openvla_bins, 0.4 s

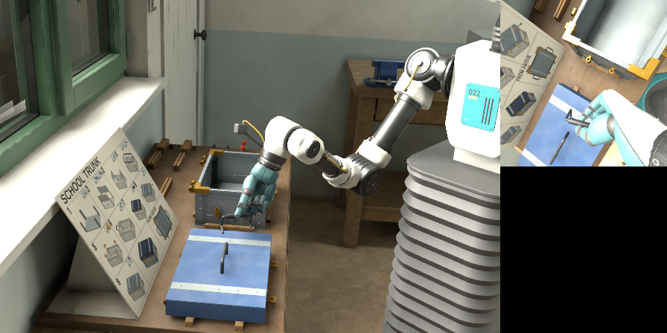R -29 116 1367, -41 77 -49, -14 48 87, 0, tips 15 35 124, 16 56 125, 6 44 65, -10 38 59, -21 38 54. Base. Camera 765, 4 -92 -38

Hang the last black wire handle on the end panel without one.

123 121 147 181 144 143 0 128 128 128 128 128 128 128 128 128 128 128 128 128 128 128 128 128 128
